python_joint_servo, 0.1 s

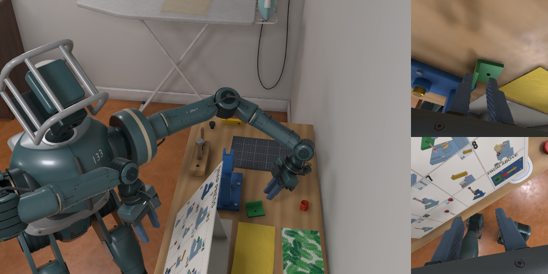R joints 123 4 -97 110 -75 70 -100, 325 91 221, 23 15 -96, 42 -91 -4, 45. L joints -48 102 20 63 130 -93 -144, 316 570 65, -23 -45 -86, 89 -46 0, 20. Torso joints 301. Base. Camera 1058 -296 1173, -62 49 -61, 62 79 1
right.servo_j([2.143, 0.075, -1.686, 1.923, -1.317, 1.230, -1.742])
right.gripper.move(0.045)
left.servo_j([-0.842, 1.775, 0.345, 1.105, 2.263, -1.618, -2.518])
left.gripper.move(0.020)
torso.move(0.301)
base.move(0.000, 0.000, 0.000)

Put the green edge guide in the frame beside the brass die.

left.servo_j([-0.823, 1.747, 0.334, 1.145, 2.237, -1.599, -2.497])
